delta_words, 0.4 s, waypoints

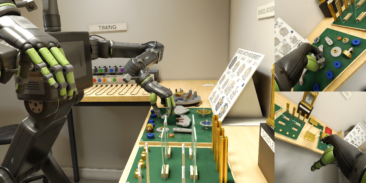R -178 90 471, 0 100 0, 93 0 -36, 96, tips 15 -12 123, 21 106 124, 4 106 125, -13 107 122, -28 104 102. L 88 307 950, 11 99 -5, -89 12 43, 12, tips 15 -32 124, 24 -60 125, 6 -59 125, -10 -42 57, -22 -41 52. Base. Camera 344, -1 21 98, 100 5 0

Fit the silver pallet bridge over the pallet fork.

R right 0 L right 5 up 11 away 12 close 12t501487496i499507497m499506497r500500500l500499499 B500500500
